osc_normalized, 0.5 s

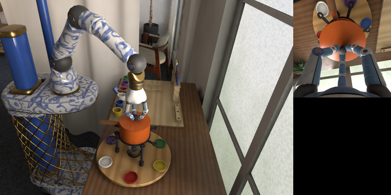R 488 -289 252, 0 0 -100, 70 71 0, 16, tips 0 -15 146, 14 9 146, -13 9 146. Base. Camera 555 -1045 840, -2 84 -54, 100 6 5

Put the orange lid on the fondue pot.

[-0.002, -0.001, -0.012, 0.000, 0.000, 0.000, 0.69, 0.000, -0.143, 0.066, 0.182, 0.096, 0.106, -0.175, 0.089, 0.100, 0.000, 0.000, 0.000]
